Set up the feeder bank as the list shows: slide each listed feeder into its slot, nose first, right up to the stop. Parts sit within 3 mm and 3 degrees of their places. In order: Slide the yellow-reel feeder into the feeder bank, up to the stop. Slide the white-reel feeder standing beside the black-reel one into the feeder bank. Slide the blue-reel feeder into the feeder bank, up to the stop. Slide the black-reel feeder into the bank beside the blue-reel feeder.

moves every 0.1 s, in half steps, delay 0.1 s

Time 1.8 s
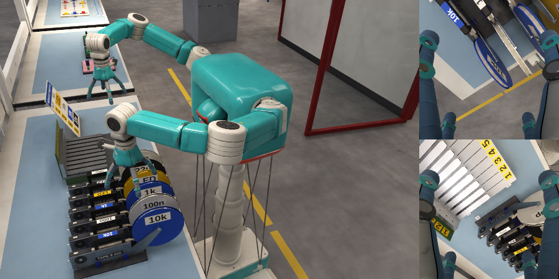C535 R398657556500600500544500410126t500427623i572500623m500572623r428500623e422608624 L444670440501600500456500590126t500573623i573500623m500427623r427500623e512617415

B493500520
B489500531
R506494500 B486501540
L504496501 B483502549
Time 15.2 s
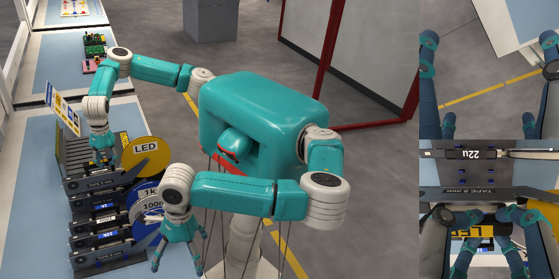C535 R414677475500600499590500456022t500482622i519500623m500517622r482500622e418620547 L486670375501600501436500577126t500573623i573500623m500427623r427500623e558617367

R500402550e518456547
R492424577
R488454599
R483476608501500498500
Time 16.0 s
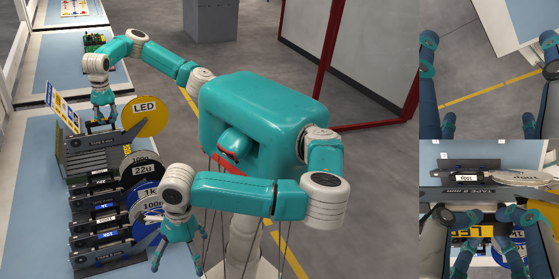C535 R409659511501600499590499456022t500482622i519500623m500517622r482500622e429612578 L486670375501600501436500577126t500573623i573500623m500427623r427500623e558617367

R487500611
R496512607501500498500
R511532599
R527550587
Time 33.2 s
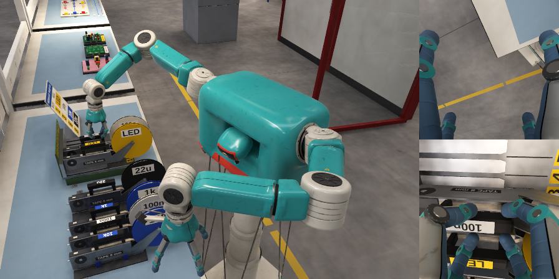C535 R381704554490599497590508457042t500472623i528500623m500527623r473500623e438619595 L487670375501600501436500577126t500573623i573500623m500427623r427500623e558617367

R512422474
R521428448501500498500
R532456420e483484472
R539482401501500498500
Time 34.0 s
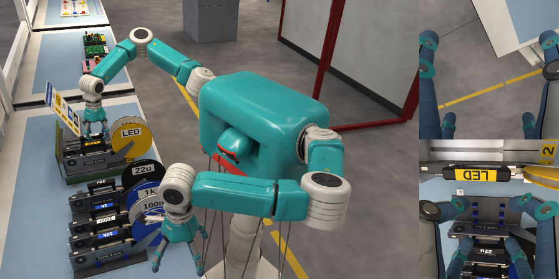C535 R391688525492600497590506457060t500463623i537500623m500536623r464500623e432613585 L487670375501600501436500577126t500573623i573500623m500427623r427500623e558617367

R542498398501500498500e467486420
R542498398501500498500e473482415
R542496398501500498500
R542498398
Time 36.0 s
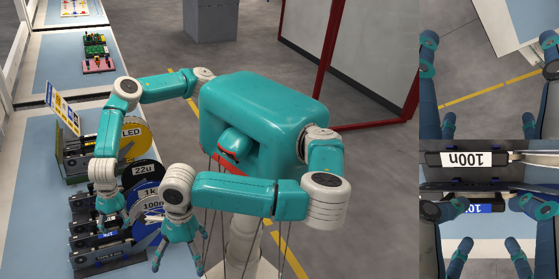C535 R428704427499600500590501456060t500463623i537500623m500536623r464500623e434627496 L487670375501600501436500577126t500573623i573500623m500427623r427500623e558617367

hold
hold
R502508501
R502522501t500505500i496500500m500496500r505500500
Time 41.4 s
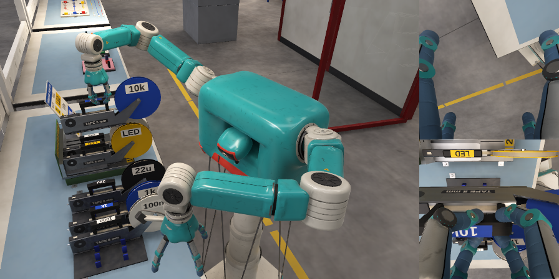C535 R400649529502600500590498456022t500482622i519500623m500517622r482500623e438608589 L487670375501600501436500577126t500573623i573500623m500427623r427500623e558617367

R466490603
R468490605502500499500t500524484i466499474m499467475r535499474
R470494604
R476502603
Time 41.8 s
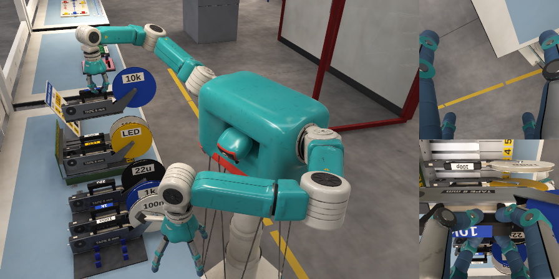C535 R393649552502600500590498456022t500482622i519500623m500517622r483500623e444613599 L487670375501600501436500577126t500573623i573500623m500427623r427500623e558617367

R485514604
R501532596
R519552585
R538566563e554538545
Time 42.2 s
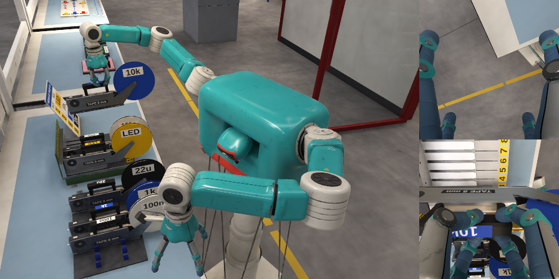C535 R390654574502600500590498456022t500482622i519500623m500517622r483500623e451617606 L486670375501600501436500577126t500573623i573500623m500427623r427500623e558617367

R549574545
R556580531
R559582525
R560580522e557530527
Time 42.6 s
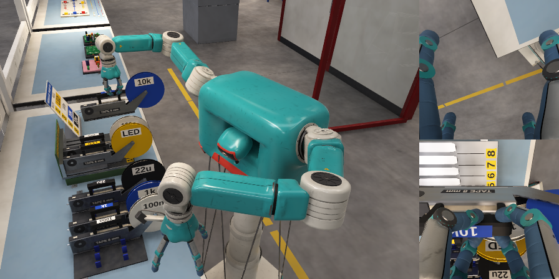C535 R399672585502600501590498456022t500482622i519500623m500517622r483500623e463625615 L487670375501600501436500577126t500573623i573500623m500427623r427500623e558617367

R561578520498500499500
R557574519e551504517
R551566517e538474507
R540548514e523464500
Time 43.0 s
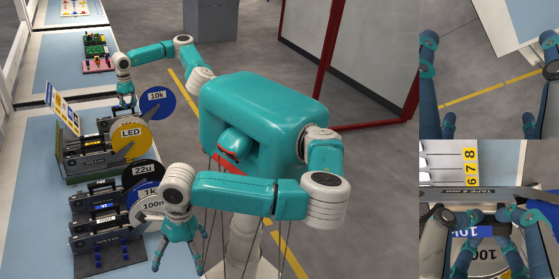C535 R411691590502600500590498456022t500482622i519500623m500517622r483500623e475629620 L487670375501600501436500577126t500573623i573500623m500427623r427500623e558617367

R529530508e509474496
R513510504
hold
hold
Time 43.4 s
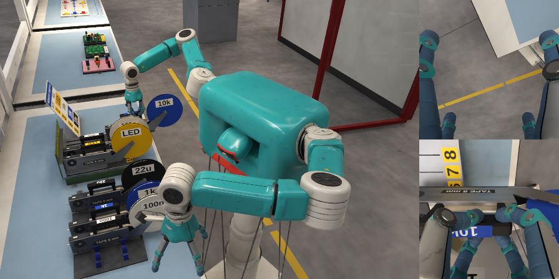C535 R417700592503600500590498456022t500482622i519500623m500517622r483500623e479623619 L487670375501600501436500577126t500573623i573500623m500427623r427500623e558617367

hold
R498502499
R494514498498500501500t500524485i465499474m499467475r535499475e483488493
R490518497e478484491
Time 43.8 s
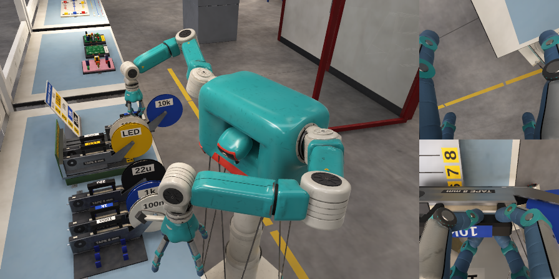C535 R417701592502600500590498456022t500482622i519500623m500517622r483500623e478623619 L487670375501600501436500577126t500573623i573500623m500427623r427500623e558617367

R489514495498500499500e474490490
R485508494i465499473m499467475r535499474
R481500493i465499473m499467475r535499474
R476496489i465499473m499467475r535499474
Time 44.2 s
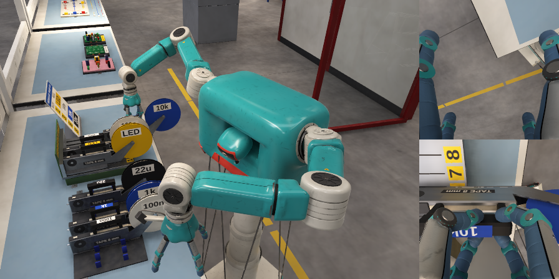C535 R414706591503600499590497456022t500482622i519500623m500517622r483500623e473621617 L487670375501600501436500577126t500573623i573500623m500427623r427500623e558617367

R472494490i465499473m499467475r535499474
R466494488499500502500i465499473m499467475r535499474
R461496484i465499473m499467475r535499474
R451496482499500502500i465499473m499467475r535499474
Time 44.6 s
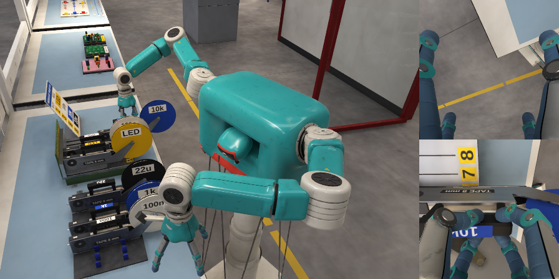C535 R408706588502600498590498456022t500482622i519500623m500517622r483500623e466620615 L487670375501600501436500577126t500573623i573500623m500427623r427500623e558617367

R442496479499500502500i465499473m499467475r535499474
R434496475i465499473m499467475r535499474
R427496473499500502500i465499473m499467475r535499474
R427498473i465499473m499467475r535499474
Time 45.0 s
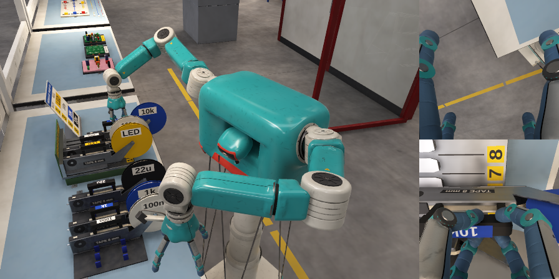C535 R395707584500600498590499456022t500482622i519500623m500518622r483500623e455620609 L487670375501600501436500577126t500573623i573500623m500427623r427500623e558617367

R429498473i465499473m499467475r535499474
R438500478i465499473m498467475r535499474
R449500481i466499473m498467475r535499474
R462500487i466499474m498467475r535499475
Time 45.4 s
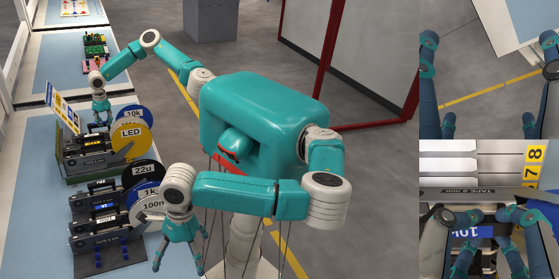C535 R380707579500600497590499456022t500483622i518500622m500518622r483500623e441619599 L487670375501600501436500577126t500573623i573500623m500427623r427500623e558617367

R473500492i466499474m498467475r535499475
R479500494i466499474m498467475r535499475
R483500495i466499474m498467475r535499475
R488500497i465499474m498467475r535499475
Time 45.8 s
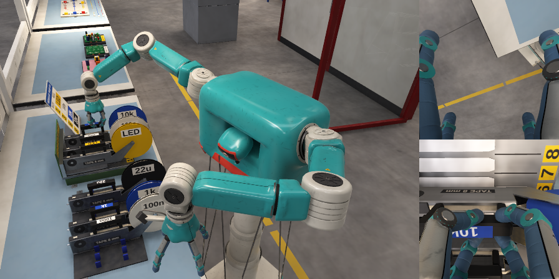C535 R374707576500600497590499456022t500483622i518500622m500518622r483500623e436620594 L487670375501600501436500577126t500573623i573500623m500427623r427500623e558617367

Ri465499474m498467475r535499475
Ri465499474m498467475r535499475
Ri465499474m498467475r535499475
R496504499t500518490i472499482m499473483r528499483
Rt500507497i489500495m499490495r510500495
R498504499t500499500i501500500m500501500r499500500
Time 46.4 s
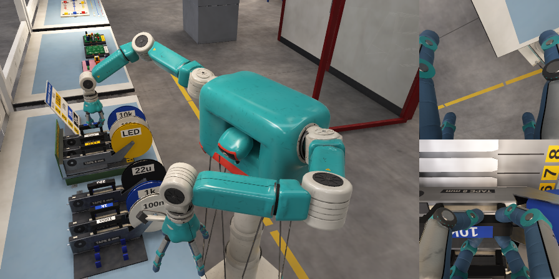C535 R373707576500600497590499456022t500482622i519500622m500518622r483500623e435621593 L487670375501600501436500577126t500573623i573500623m500427623r427500623e558617367

Rt500498500i502500500m500502500r498500500
Rt500497500i503500500m500503500r497500500
Rt500496500i504500500m500503500r496500500
Rt500494500i506500500m500505500r493500500
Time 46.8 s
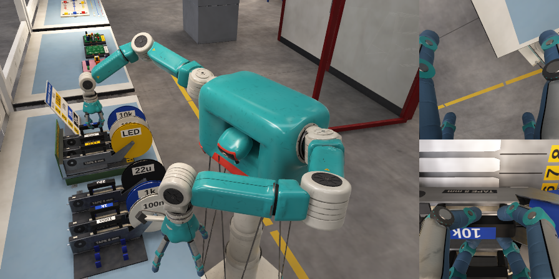C535 R372707576500600497590499456029t500479623i522500623m500521623r479500623e435621593 L487670375501600501436500577126t500573623i573500623m500427623r427500623e558617367

R505498504t500494500m500505500
Rt500497500i503500500r496500500
Rr499500500
hold
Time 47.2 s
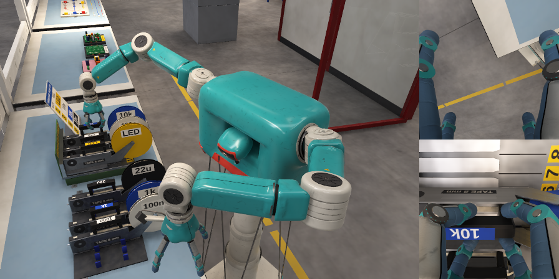C535 R373707576500600497590499456040t500473623i527500623m500526623r474500623e435621593 L487670375501600501436500577126t500573623i573500623m500427623r427500623e558617367

Ri499500500
hold
R502486501t500491500i509500500m500509500r491500499
R502468501t500490500i511500500m500510500r490500499
R503442497r491500500
R506416487i505500500
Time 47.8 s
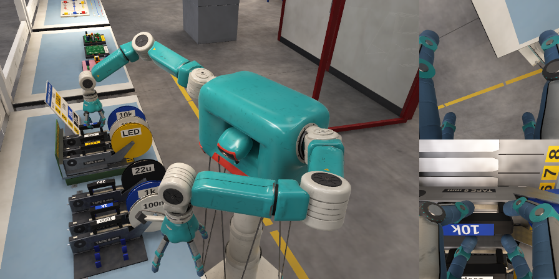C535 R373705576500600498590499456051t500467623i532500623m500532623r468500623e436620594 L487670375501600501436500577126t500573623i573500623m500427623r427500623e558617367

R514418465502500501500
R528442433
R538470411
R540488403
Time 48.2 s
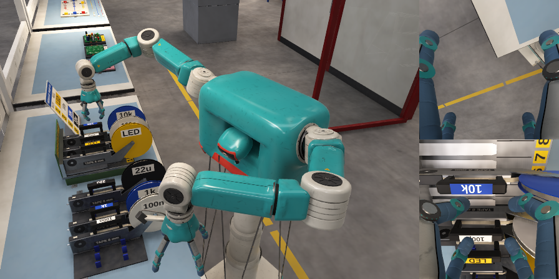C535 R376690568500600498590500456059t500463623i536500623m500536623r464500623e440617597 L487670375501600501436500577126t500573623i573500623m500427623r427500623e558617367

R542496400500500500500
R542498400
R543498400e475486464
R543498400500500500500e474482455
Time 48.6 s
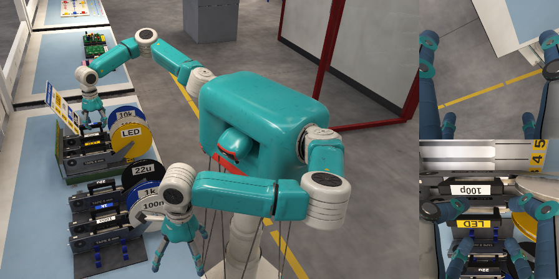C535 R384688546499600499590500456059t500463623i537500623m500536623r464500623e437616593 L487670375501600501436500577126t500573623i573500623m500427623r427500623e558617367

R543496400
R543498402
R542498400500500500500
R541498402
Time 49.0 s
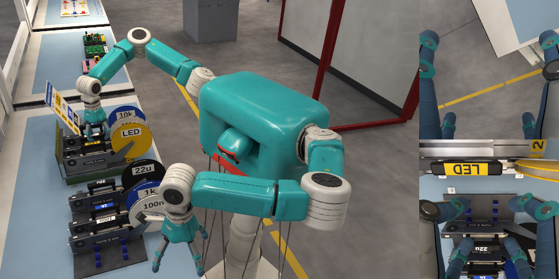C535 R393688524499600499590500456060t500463623i537500623m500536623r464500623e431613582 L487670375501600501436500577126t500573623i573500623m500427623r427500623e558617367

R541504402
R542514404
R538534413500500500500e474502416
R531558428e476512416
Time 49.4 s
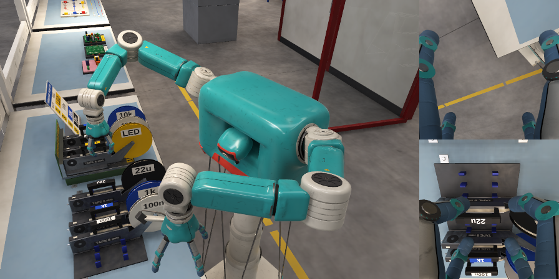C535 R401690502499600499590500456060t500463623i537500623m500536623r464500623e424612566 L487670375501600501436500577126t500573623i573500623m500427623r427500623e558617367

R521564450
R512556472
R507536490
hold
